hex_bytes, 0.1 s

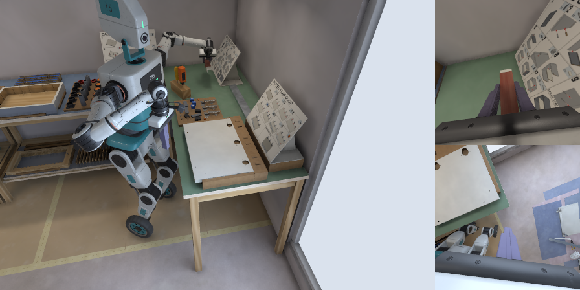R -213 748 895, 0 100 0, -32 0 -95, 0. L -81 906 2147, -10 74 66, 99 1 14, 38. Base. Camera 1028, 1 64 77, 100 -1 0

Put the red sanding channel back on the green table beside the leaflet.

800800800800800800FFF81181B919831848797C73800800800
